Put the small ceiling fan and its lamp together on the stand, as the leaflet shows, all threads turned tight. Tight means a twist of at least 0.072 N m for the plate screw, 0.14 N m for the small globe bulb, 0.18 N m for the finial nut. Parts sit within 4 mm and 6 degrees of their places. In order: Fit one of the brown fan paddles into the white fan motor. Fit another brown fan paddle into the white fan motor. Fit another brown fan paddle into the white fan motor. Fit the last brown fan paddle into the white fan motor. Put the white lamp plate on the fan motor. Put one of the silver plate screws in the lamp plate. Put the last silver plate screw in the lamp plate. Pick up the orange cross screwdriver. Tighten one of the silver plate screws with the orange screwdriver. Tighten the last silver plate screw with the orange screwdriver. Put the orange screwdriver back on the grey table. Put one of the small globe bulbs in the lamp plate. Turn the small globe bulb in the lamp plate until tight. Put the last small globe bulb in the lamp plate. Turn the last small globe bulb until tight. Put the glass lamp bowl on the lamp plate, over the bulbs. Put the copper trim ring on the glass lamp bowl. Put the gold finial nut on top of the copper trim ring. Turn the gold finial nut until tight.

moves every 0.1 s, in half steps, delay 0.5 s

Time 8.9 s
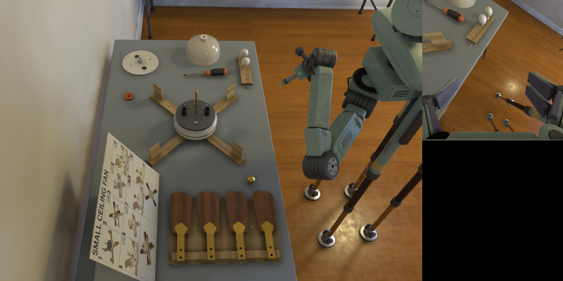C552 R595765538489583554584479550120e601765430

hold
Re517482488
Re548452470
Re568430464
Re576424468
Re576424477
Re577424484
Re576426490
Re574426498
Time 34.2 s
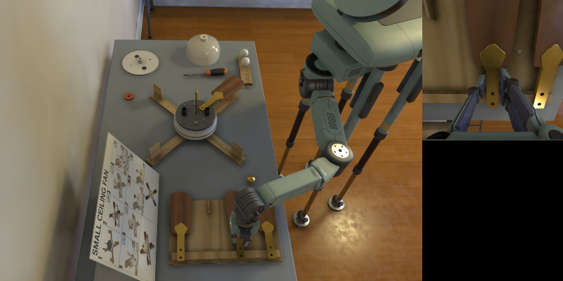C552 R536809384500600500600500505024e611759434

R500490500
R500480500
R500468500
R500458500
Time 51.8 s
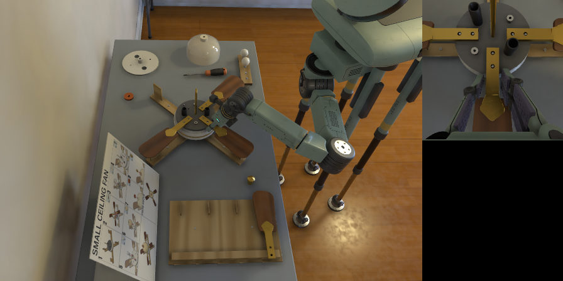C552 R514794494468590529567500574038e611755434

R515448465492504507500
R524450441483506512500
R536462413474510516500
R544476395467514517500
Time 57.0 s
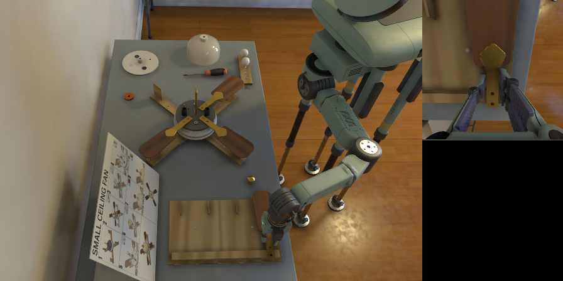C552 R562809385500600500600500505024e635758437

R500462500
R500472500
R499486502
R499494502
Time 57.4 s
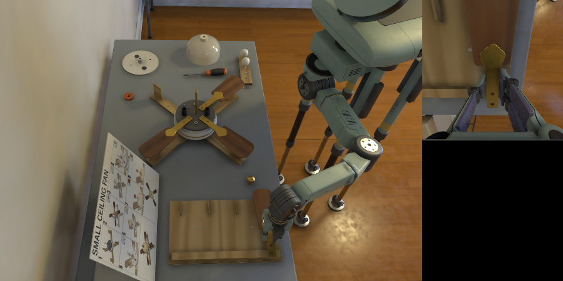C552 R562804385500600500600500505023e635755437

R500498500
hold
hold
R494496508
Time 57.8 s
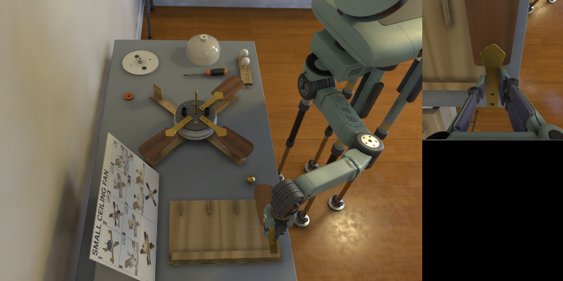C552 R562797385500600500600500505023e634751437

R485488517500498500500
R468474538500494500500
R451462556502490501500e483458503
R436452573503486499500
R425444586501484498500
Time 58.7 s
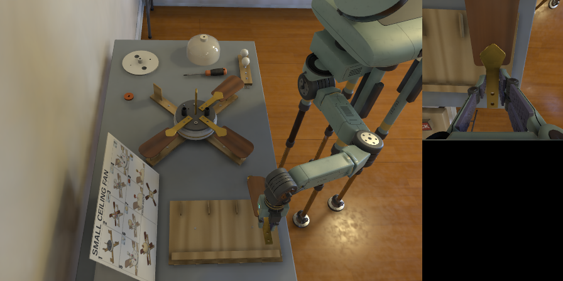C552 R555792392499600500600501509023e632747437

R418458600502484501500
R419464603502484501500
R421468604502484501500
R418472609502482501500e420480514
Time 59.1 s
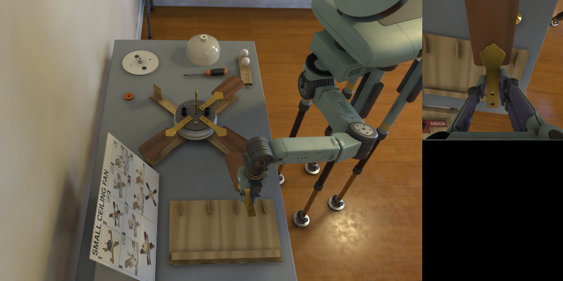C552 R539780411500600499598500521023e623738438

R420474610502482501500e416484517
R424478607502484501500
R422476611502484501500
R422476611500484500500
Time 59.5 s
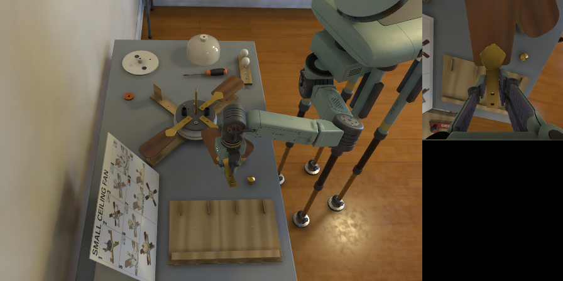C552 R522771433500600500594500533023e609731439

R423476609499486502500
R425478608501488503500
R428486612501486503500
R434498614502486501500
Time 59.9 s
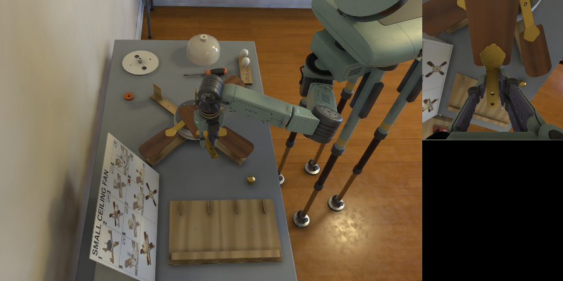C552 R503765459500600500589499546023e586725446

R444518615501486503500
R458538611501484503500e439516544
R475564608502484501500e448528530
R491584598502484501500e460532518
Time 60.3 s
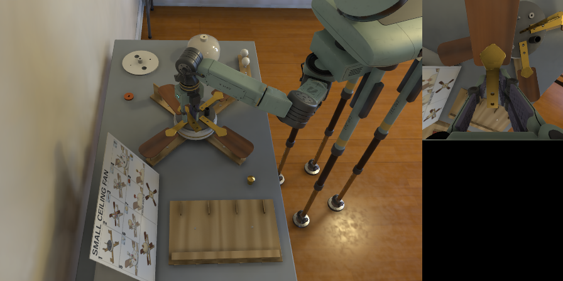C552 R488760480500600500584500554023e572721454

R505590582502484501500e471530508
R512586568502486501500e474548499
R511566545502490501500e478550494
R508546529502492501500e487534496
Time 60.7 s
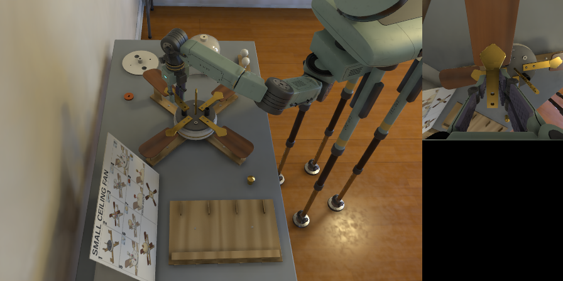C552 R476764504500600500577500563023e556721466

R506524514e494514499
R504508506e498506499
hold
hold
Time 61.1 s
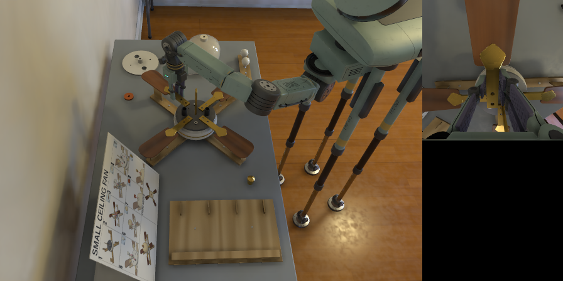C552 R476781522500600500570500572023e548729469

hold
hold
R501502498
R501506498499500502500
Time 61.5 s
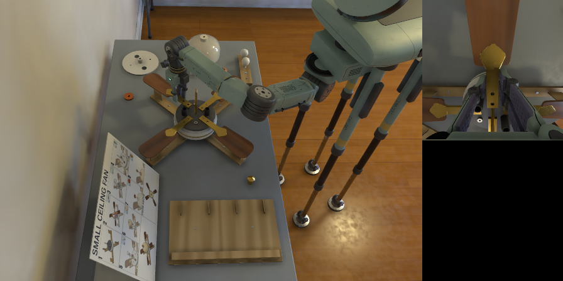C552 R478788527500600500567500574023e547733469

R500508500
R500508500
R500510500
R500510500
R500510500
R500510500
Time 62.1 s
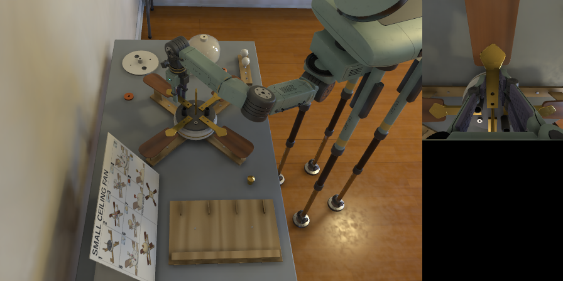C552 R478789526500600500567500574023e547734468

R500508500
R500508500
R500506500
R500500500
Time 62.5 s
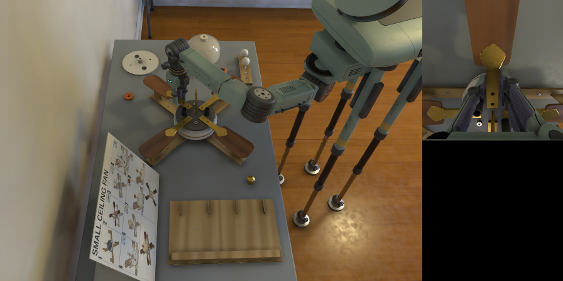C552 R478791526500600500567501574023e547734468

hold
hold
hold
hold
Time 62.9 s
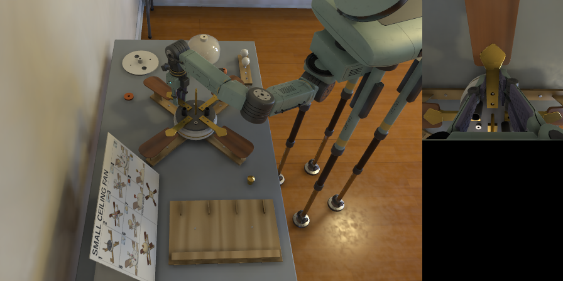C552 R478792527500600500567500574023e546735468

hold
R500500500500500500514
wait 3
R500500500
R500494500
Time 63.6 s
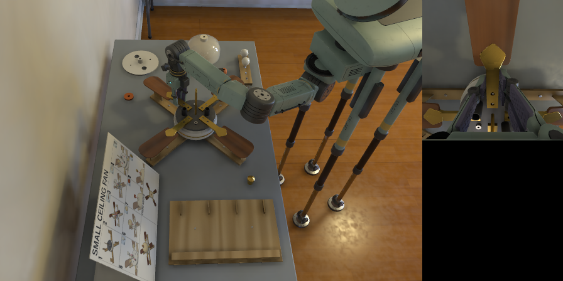C552 R478792527500600500567500574024e546735468

R500482500
R498466504
R492454512503500504508
R478452532504500511500
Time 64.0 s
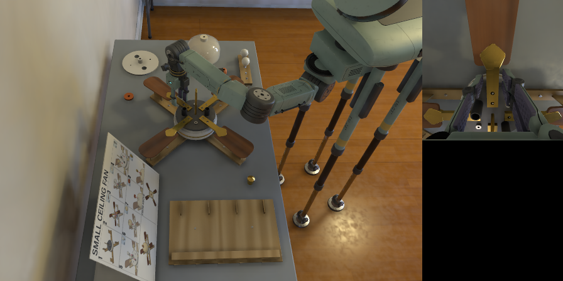C552 R478792527500600500567500574038e546735468

R465460554507500517500
R448474584511500523500
R435490602515498529500
R427502614517500530500
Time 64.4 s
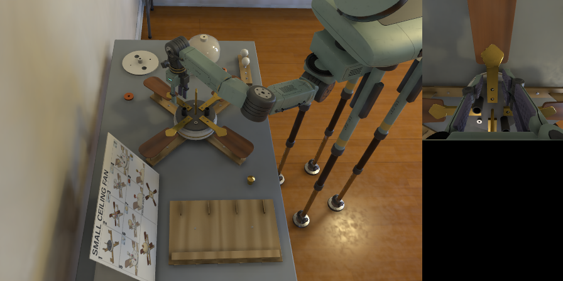C552 R477787527499600500567500574038e547733469

R425510619518500527500
R426518617518500522500
R428522616517500519500
R429530615517500515500
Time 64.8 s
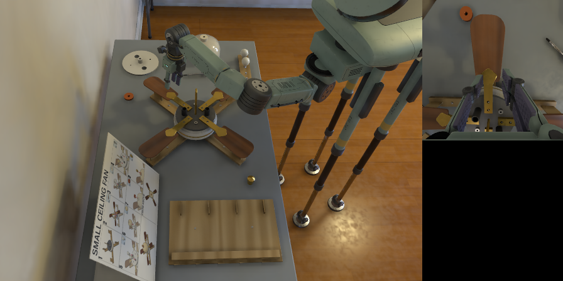C552 R469780541486599506566505575039e543731474

R429538615514500511500
R430544613513500506500
R434546608510502503500
R442544596508502502500
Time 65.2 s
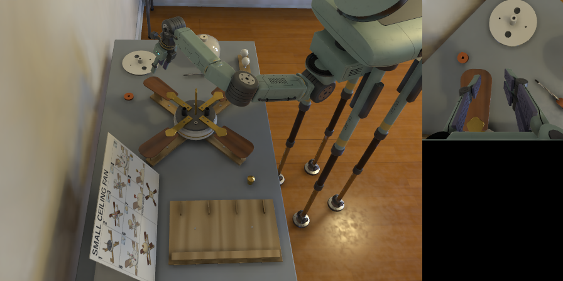C552 R453782565469593518565507575046e534735486

R448542584506500501500
R464530556
R479520534
R490510515501500503500
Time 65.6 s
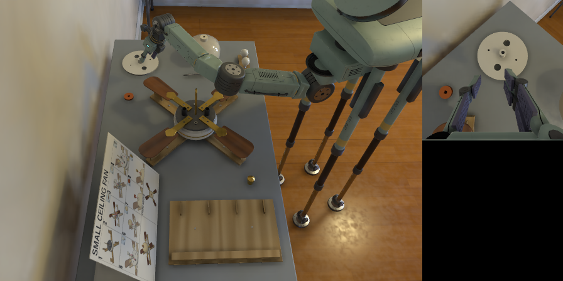C552 R439790589465590527565503576046e525743507

hold
hold
hold
R498504499
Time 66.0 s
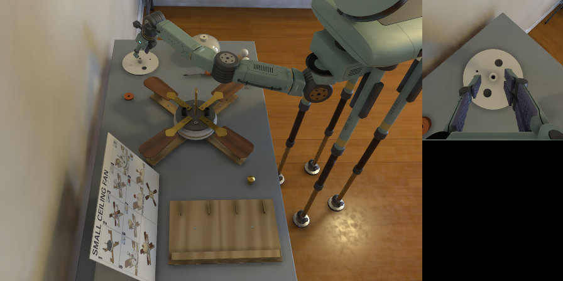C552 R429798605465589530565500576046e523751533

R498508499
R498518499
R500524500
R498530499
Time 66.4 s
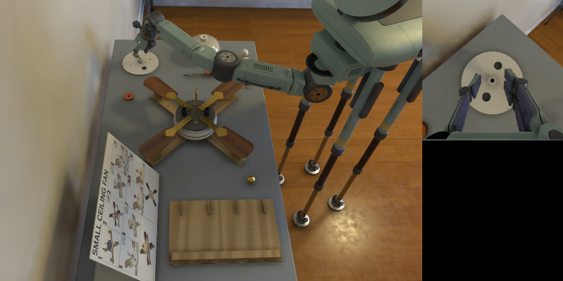C552 R429798606464588531566500576046e523752533

R498534499
R500532500
R500524500
R500516500
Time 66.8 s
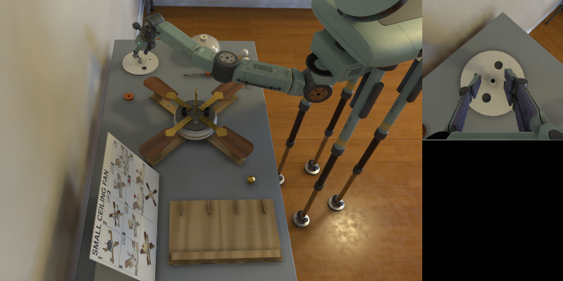C552 R429801606465588531566500576046e522753533

R500510500
R500506500
hold
R500500500500502500464
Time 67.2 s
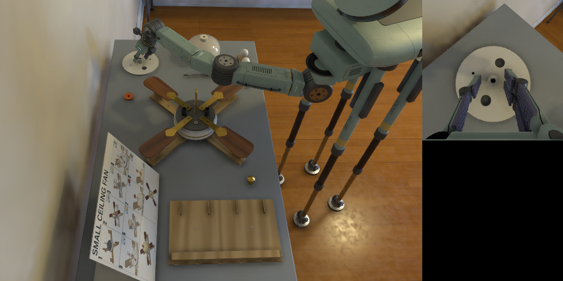C552 R428808606464588531566500576046e522756532

hold
hold
hold
hold
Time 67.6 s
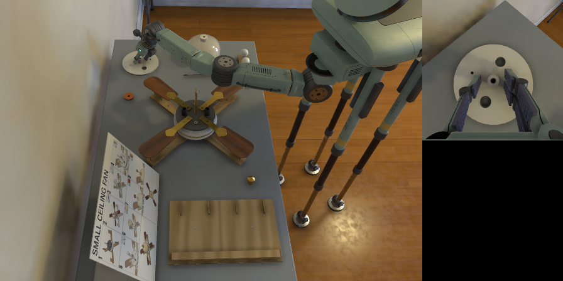C552 R428809606464588531566500576046e522757532

hold
hold
hold
hold
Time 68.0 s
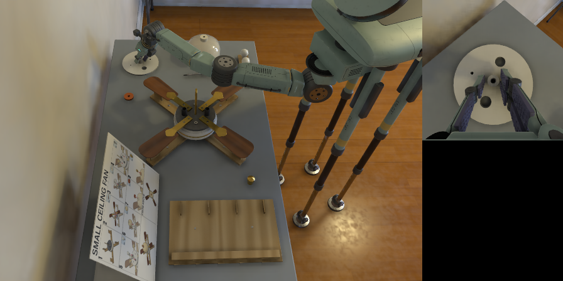C552 R428809606465588531566500575026e522757532

R500500500500500500500
R500498500
R500494500
R500482500
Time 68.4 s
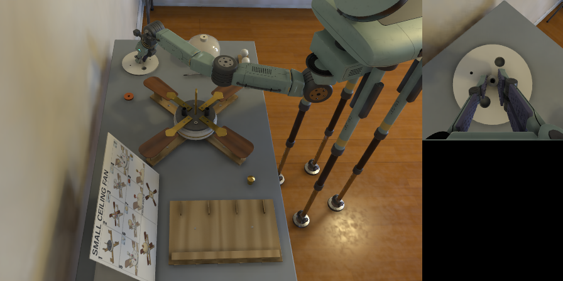C552 R428809606465588531566500575021e522757532

R502466501
R502456501
R500452500
R500456500
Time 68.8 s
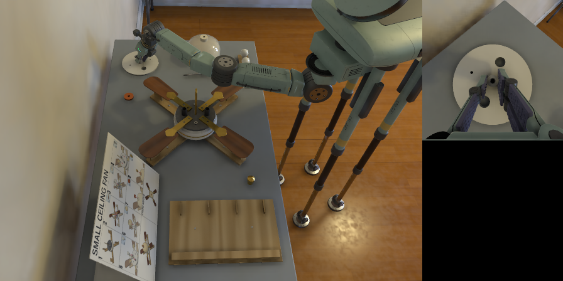C552 R428809606465588531566500575020e522757532

R500468500
R500480500
hold
hold
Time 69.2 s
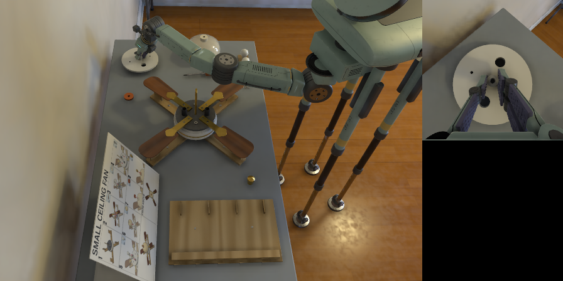C552 R428803606465588531566500575020e522754532

hold
R507492490500496500500
R514480480500492500500
R526462464502488501500
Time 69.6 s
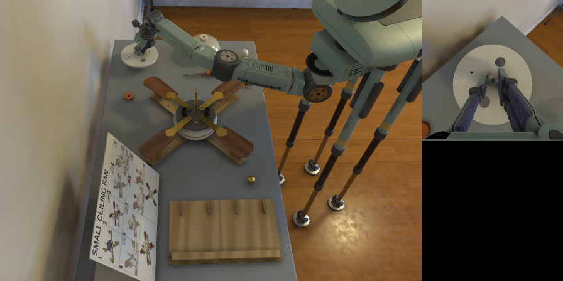C552 R428797606465588531566500575020e523751534

R538448449500484500500
R551434431501478498500
R559426424501474498500
R562422417501472498500
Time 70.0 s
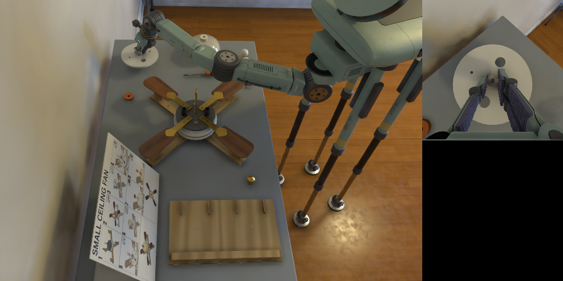C552 R429796605464588530564500576020e523751532

R563422415501472498500
R564424413499472497500e538460421
R565426411499470497500e537476424
R563432411499470497500e534490430
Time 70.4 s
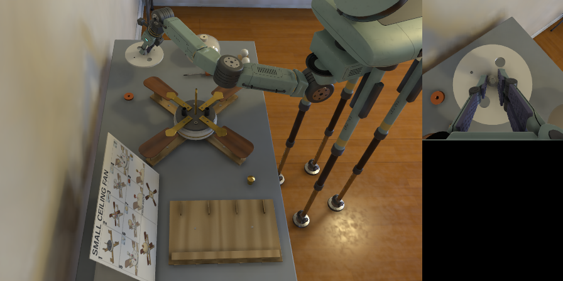C552 R438785593460588526554500584020e524742515

R564434409500470500500e533498432
R567438408500468500500e536498435
R568440404500468500500e546482438
R568442404499468497500e555470442
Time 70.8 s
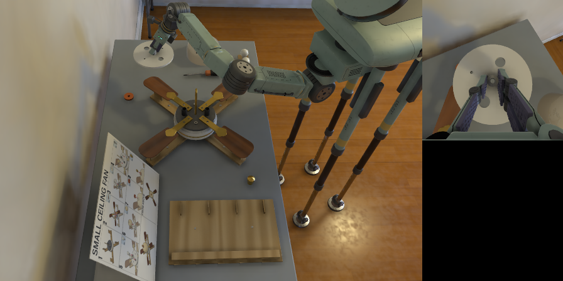C552 R451769575456588517535500594020e532731496

R568444406499468497500
R571450403499466497500
R572460402501466498500
R570480401501464498500
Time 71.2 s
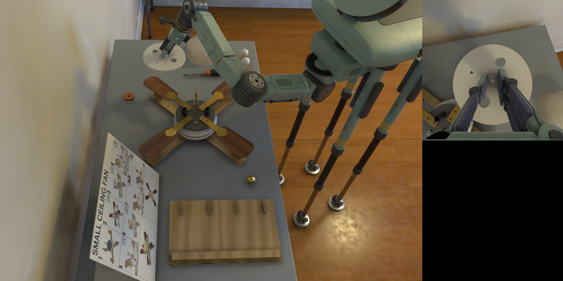C552 R465756556453588507513499599020e540729481

R568500402500464500500
R560518413498466499500e559510451
R549528430499472497500
R532528451499480497500
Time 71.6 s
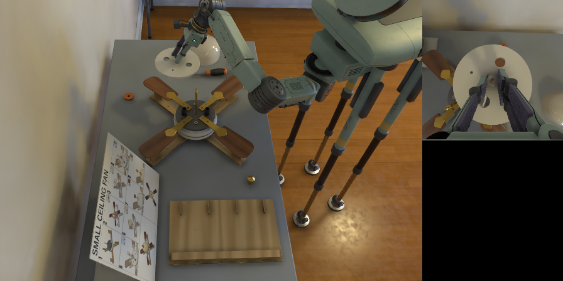C552 R480745536453588496490499599020e552723468

R519520469501488498500
R509508486500494500500
R504502495
hold
